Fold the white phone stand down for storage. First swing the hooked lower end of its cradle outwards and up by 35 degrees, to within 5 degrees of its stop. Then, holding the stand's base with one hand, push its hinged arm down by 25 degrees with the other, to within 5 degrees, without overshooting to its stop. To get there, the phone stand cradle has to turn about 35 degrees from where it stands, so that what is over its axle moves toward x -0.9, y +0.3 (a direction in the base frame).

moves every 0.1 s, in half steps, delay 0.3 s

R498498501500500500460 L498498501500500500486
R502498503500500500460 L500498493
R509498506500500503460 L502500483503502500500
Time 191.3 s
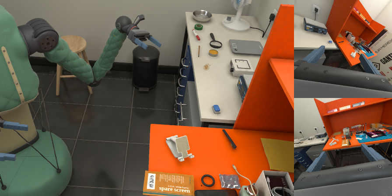C541 R415676388599515503503497400110e249700339 L521682548572518433439470426110e428783610

R521498512499500506461 L510500463507504502500
R534496519499498508500 L514504442509504506500
R548496527500498510500 L518506421512506506500
R553496530500500513500 L522506409514508505500
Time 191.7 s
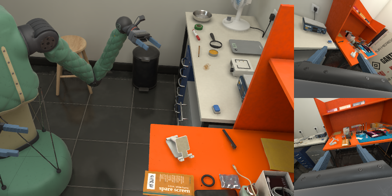C541 R416676388599517503503497400072e251700338 L521682546572519433439471427096e429782610

R557496532501500514500 L524506402515510506500
R558496534499498516500 L523506398516510505500
R558496534498498514500 L523506398516508505500
R557496532500498513500 L521504399515508506500
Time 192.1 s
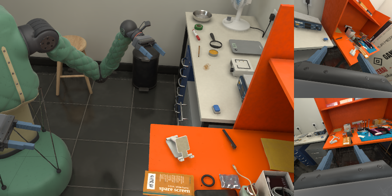C541 R427676394597525503504497400066e267701334 L526684528567528432437474427096e440776613

R557496532500498513500 L521504399516510508500
R557494532499498516500 L522504396516510508500
R556496531499500516500e600486500 L521504399515508506500
R557494532500500513500 L520504397516510505500
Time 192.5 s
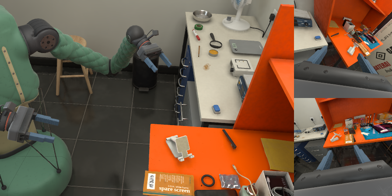C541 R440676401594535505506497400066e289698330 L532687506561540432433480428096e457764614

R556496531500498513500 L521504402515510506500
R553494530500498513500 L521502404515510506500e582412466
R549494528500498513500 L517502410514508505500e576396478
R542496526500500510500 L516502421512508506500e565410474
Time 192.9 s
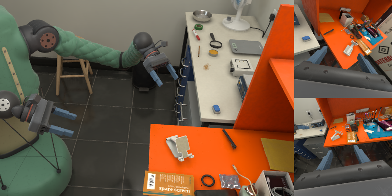C541 R453676408590544505507497400066e310694330 L538689484555551433430485431096e477746611

R538496524500500510500 L516502431512508506500
R544496525500498510500 L514506429515510506500
R550494527500498513500 L514512425518512507500
R556496531500500513500 L513518428522514509500
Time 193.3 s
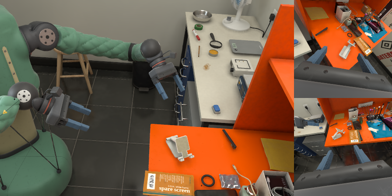C541 R464676414585552506508498400066e326689332 L543691466549560437427488433096e493726606

R557494532500500513500 L511524434526514511500
R554494532500498513500 L508526444527516512500
R554494532498498514500 L505528446530516513500
R554494532498498514500 L506528451530516513500
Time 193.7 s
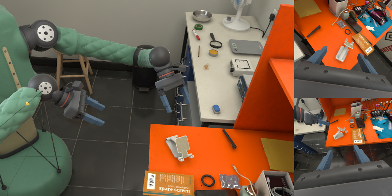C541 R476676420580560506509498400066e341683336 L547695451539572443422493438096e502723588

R557494532501498514500 L507528450530516513500
R557494532501500514500 L507528450530516513500
R556496531500500513500 L507528450530516513500
R549494528498498511500 L506526455528514511500e517468420
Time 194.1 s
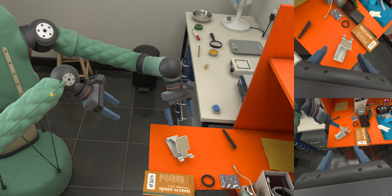C541 R488675426573568507511499401066e357677342 L549702440525586456415498447096e508721570

R545494526498498511500 L506522458526514511500e519452436
R532492519499500508500 L506512471518510507500e515458456
R521492514501500504500 L501506482511506504500e510470470
R509496508501500502500 L498502491507504502500e505482484
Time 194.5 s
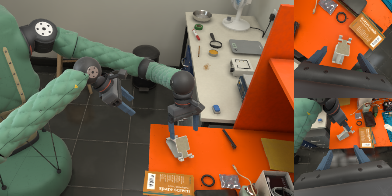C541 R500675432565575508512500401066e371671350 L551709429513596473410500457096e512717552

R502496503 L499498496e504484492
Le504488495
hold
L497498500
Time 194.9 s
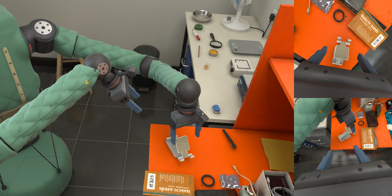C541 R505675435562578508512500401066e377669355 L552711426508598481408500461096e515709547

hold
hold
hold
L496494501
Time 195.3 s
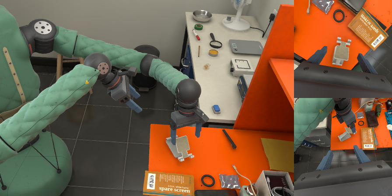C541 R505675435563578508512500401066e377669355 L552711425508598481408500461096e515707547

R496494501 L494492499
R493494500 L494492499
hold
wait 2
L497504502503500500500e500498490
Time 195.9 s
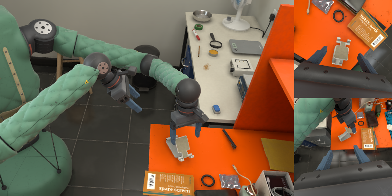C541 R505674435563578508512500401066e377669355 L552711425508598481408500461096e515707547

L497514502507500502500e503488490
L495526504512500503500e504482489
L495540504516500505500e505480486
L496548505519500508500e506478481
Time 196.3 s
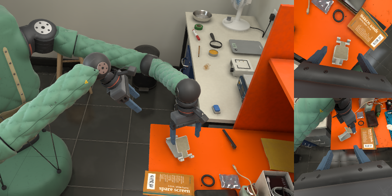C541 R504674435563578508512500401066e377669355 L552712425508598481408500461096e515706547

L496550505520498510500e506474478
L496544505519498508500e505478476
L496532505515500506472e502488473
L495520504511500504500e499500476
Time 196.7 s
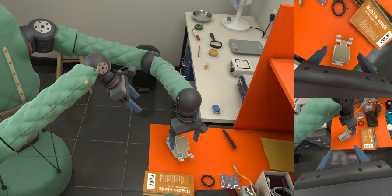C541 R504674435563578508512500401066e377669355 L551720426504600492408500461096e517701547

L498510501506500501500e500496480
L497504500e501496484
hold
L496496501500500500500
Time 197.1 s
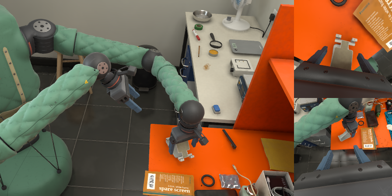C541 R504674435563578508512500401066e377668355 L551729427498600504408500460074e517697544

L497496500500500500476
hold
hold
hold
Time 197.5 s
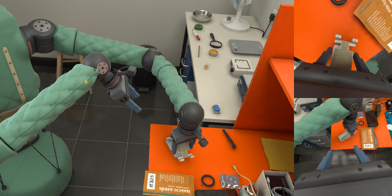C541 R504674435563578508512500401066e377669355 L551729427498600505408500461068e518696544

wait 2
L497496500496500498500
L497494500492500496500
L499494498485500494500
L500494497477500490500
L500494497470500487500
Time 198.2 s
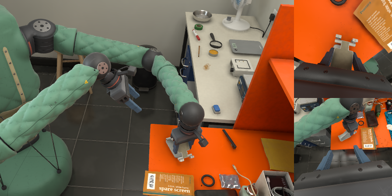C541 R504674435563578508512500401066e377669355 L551729427498600504408500461054e518696544

R498496501 L499492496466500485500
L499492496465500486500
L500492497466500485500
L501492494464500485500
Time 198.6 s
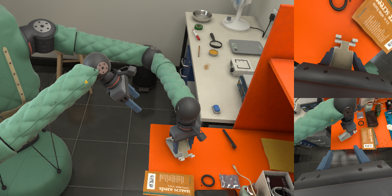C541 R504674435563578508512500401066e377669355 L551728426505599490408500461054e517698552

L499490496464500485500
L499490498469502486500
L499492498473502488500
L499494498481500492500
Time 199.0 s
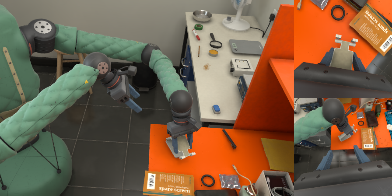C541 R505674435563578508512500401066e377669355 L552727425516591463408500460054e515701568

L499494498488500494500
L497496500493500498500
L497498500496500498500
hold
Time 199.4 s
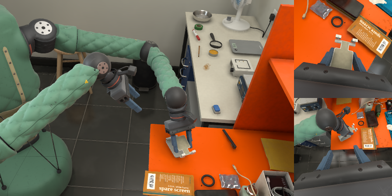C541 R505674435563578508512500401066e377669355 L552726425522583449408500461054e513703574

L500498500
hold
hold
L497496500499500498540
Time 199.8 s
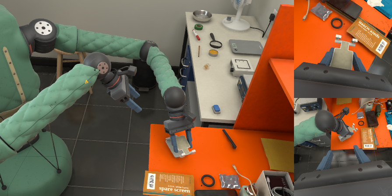C541 R505674435563578508512500401066e377669355 L552726425523582447408500461054e513703575

L497496500499500498540
L497496500499500498540
L498496501499500498528
hold
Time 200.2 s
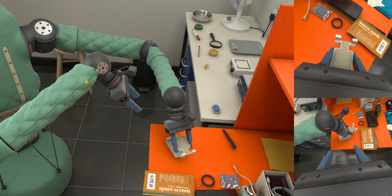C541 R505674435563578508512500401066e377669355 L552726425523582447408500461057e513703575

hold
R497498500500500500460 L496496501
R500502500501502502460 L494492505497500500500
R504508502505506504460 L491486514
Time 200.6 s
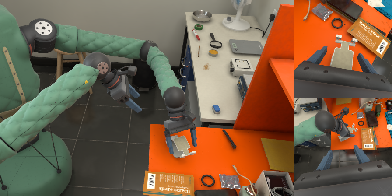C541 R505674435563578508512500401066e377669355 L552726425523582447408501461096e513703575

R512516503511512504460 L486480528493500498500
R521522504518518507477 L481476542492500496500
R526530505520522510500 L475478556489500496500
R529536506523526510500 L470482567489500496500
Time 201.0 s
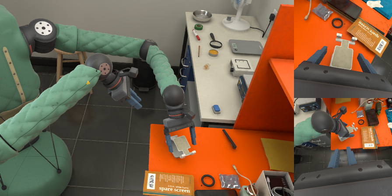C541 R506676435561578508509503400014e378669355 L551725427523581446408500461096e512702577

R529538506523528510500 L466492575489502496500
R529536506526528511500 L465498576489502496500
R531536504526526511500 L470510567490500497500
R531538504523526510500 L478520551492500496500
